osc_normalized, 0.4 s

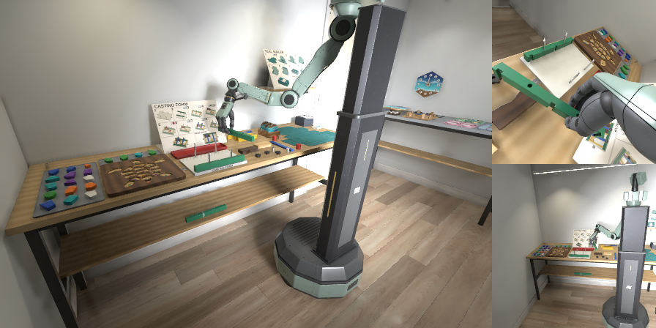R 439 447 121, 3 -21 -98, -27 94 -21, 16, tips 20 37 148, 30 73 150, 8 73 150, -13 51 68. Base. Camera -779 1112 488, 77 -50 -39, -54 -84 1

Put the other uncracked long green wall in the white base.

[-0.059, 0.130, 0.038, 0.020, 0.010, -0.441, 0.97, 0.000, 0.000, 0.000, 0.000, 0.000, 0.000, 0.000, 0.000, 0.000, 0.000, 0.000, 0.000, 0.000, 0.000, 0.000]
